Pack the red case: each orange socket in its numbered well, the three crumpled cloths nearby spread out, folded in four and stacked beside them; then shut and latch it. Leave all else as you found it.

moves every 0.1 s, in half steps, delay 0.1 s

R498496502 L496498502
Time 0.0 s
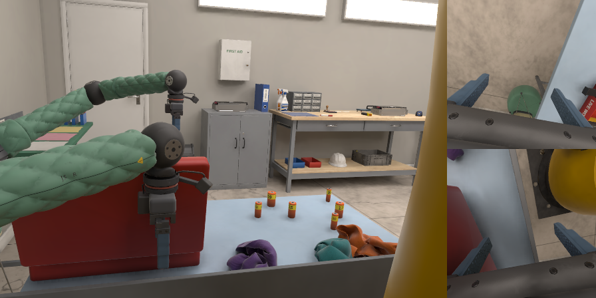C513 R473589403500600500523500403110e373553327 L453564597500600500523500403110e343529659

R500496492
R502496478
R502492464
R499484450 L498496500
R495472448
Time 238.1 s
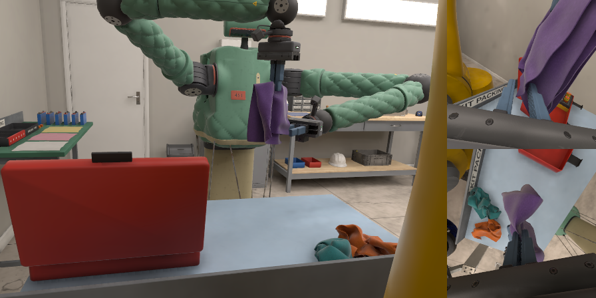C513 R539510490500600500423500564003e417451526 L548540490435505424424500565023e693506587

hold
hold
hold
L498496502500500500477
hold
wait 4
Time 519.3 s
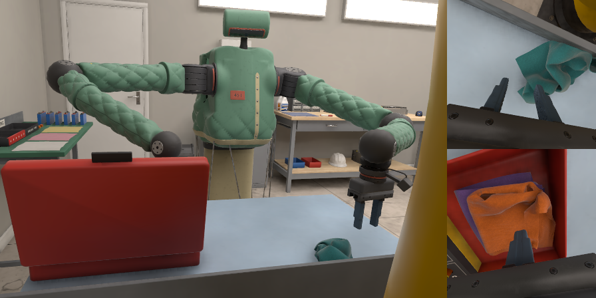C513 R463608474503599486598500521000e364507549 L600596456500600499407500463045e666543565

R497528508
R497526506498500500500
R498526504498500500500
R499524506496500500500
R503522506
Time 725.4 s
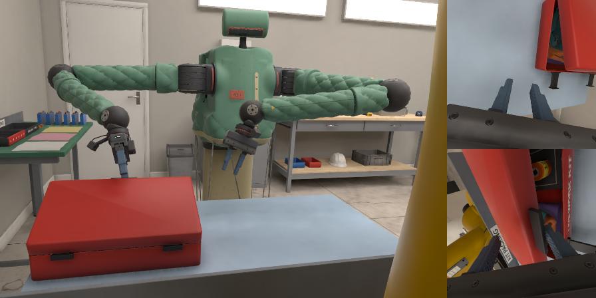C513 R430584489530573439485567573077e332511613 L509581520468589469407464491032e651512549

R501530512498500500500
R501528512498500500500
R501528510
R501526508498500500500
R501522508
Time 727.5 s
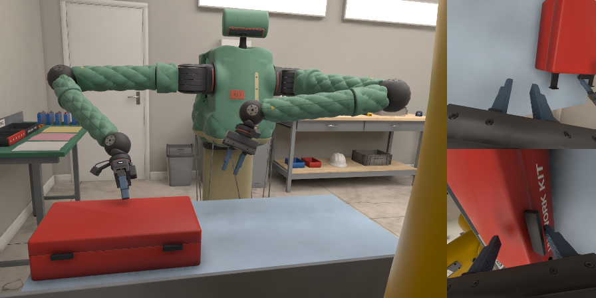C513 R429601493530571436486569571076e332511612 L508581518468590470407464491010e649512548

R494480518e497502514 L475498466506502499500e462494481
R494478522 L468500457508502497500
R494476524 L464502453508502495500
R496476524 L460496450508502497500
R502480524 L456502450508502497500
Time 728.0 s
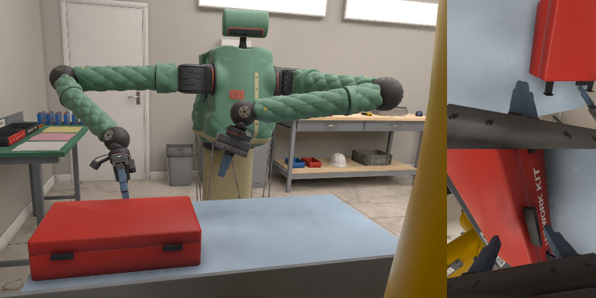C513 R427596498530571436486569571076e331512620 L498582506471593477406468490000e637511542

R509490529502498498500 L450504449510502495500e420506469
R519498532504498498500 L440506449510502495500e410506468
R527504535506498499500 L432506448510502495500e402514469
R535510535506496499500 L426508447510502495500e398524473
R537512535506496499500 L426508447510502497500e394524477
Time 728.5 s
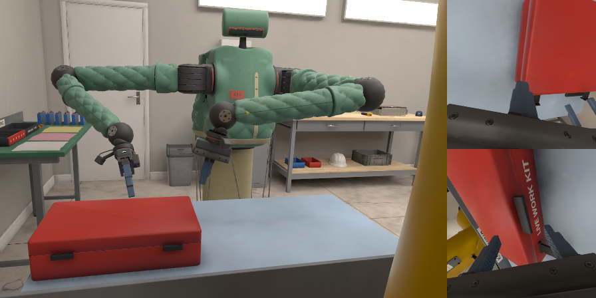C513 R432596505532573439485567573076e330512622 L483584492475596487404473489000e615513535

R539512538506496497500 L426510447510502497500e389522480
R539510538506496497500 L426508447510502495500e379520483
R537510539506496499500 L428510450510502495500
R535510537506498499500 L439512459506502497500
R535512537506498499500 L451518468504502498500
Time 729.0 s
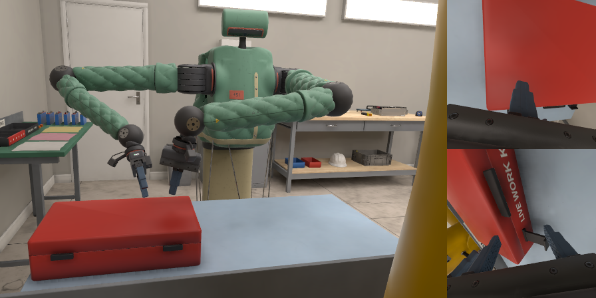C513 R441600514536575445484563576076e331512618 L463588477479598499403479488000e587518531

R535510535506496499500 L466522477502500498500
R533510531506496499500 L477526484
R532508529504496498500 L487526493500500500500
R526508526504498498500 L492522497e467518505
R520506524504498498500 L496518500
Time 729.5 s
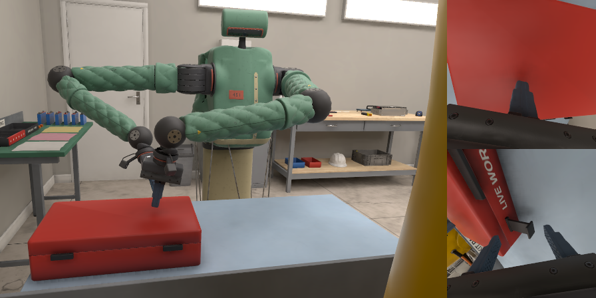C513 R450603522539577450483560579076e332512614 L455595472480598501403480489000e577523532

R516504520 L500512500
R517502516502498498500 L502512504
R515502513 L502510504
R509500511 L502508504
R507500507502500500500 L502510504
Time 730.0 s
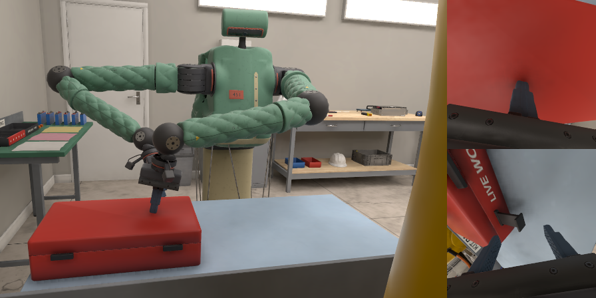C513 R453605526540578452483558580076e332512612 L455598472480598501403480489000e576524532

R504500504
hold
hold
hold
R502500500500500500460
R502506500500500500460
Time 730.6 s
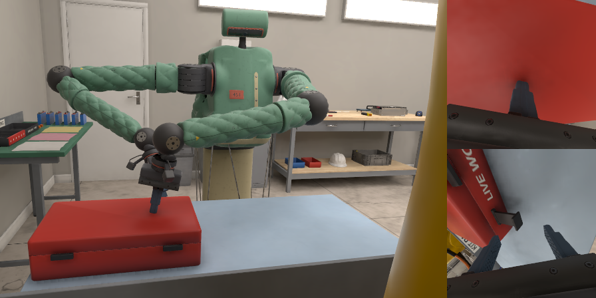C513 R454606527540578453483557580076e332512611 L455598472480598500403480489000e576524532

R502514500498500500460
R502518500
R502522500
R500524500500498502500
R500528496500498502460
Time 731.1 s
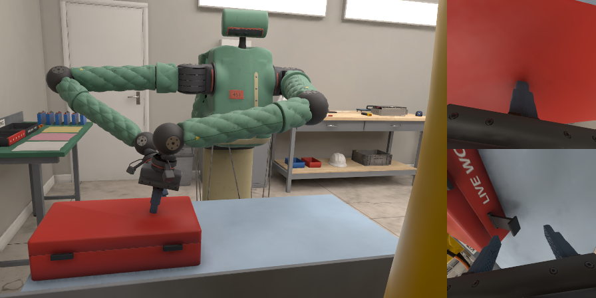C513 R454611526540578452483558580057e333512607 L455598472480598500403480489000e576524532

R503530494500500500460
R505532492502502500464
R502546496
R505524484
R505510486500500500500
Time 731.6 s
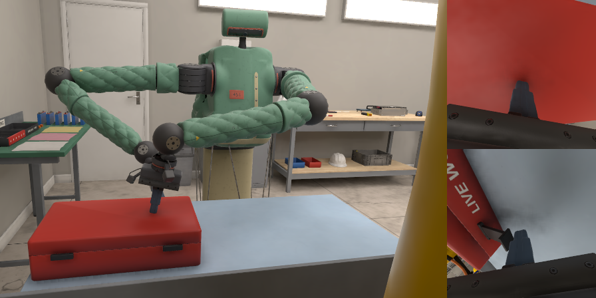C513 R454620523540578453483557580000e335514599 L455598472480598501403480489000e576524532

R505500488
R505492490
R503482494
R502472498
R502466496
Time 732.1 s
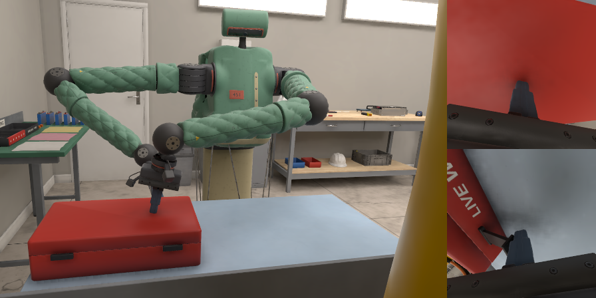C513 R455618521540578453483557580000e335513599 L455598472480598500403480489000e576524532

R503464492
R505466488
R505468484
R506470482
R506468482
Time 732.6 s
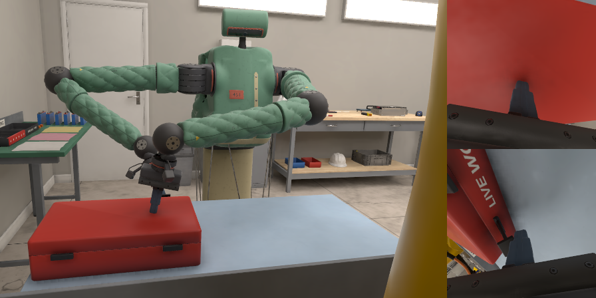C513 R455610518540578453483557580000e335512601 L455598472480598500403480489000e576524532

R506470480
R508476481
R508478479
R506482478
R506488482
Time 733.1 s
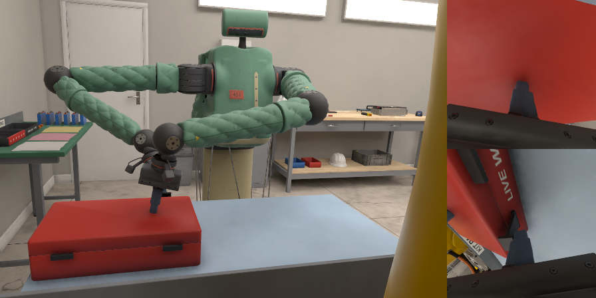C513 R457604512540578452483557580000e336512598 L455598472480598500403480489000e576524532

R505490484
R505492484
R505494484
R505494488
R505496494
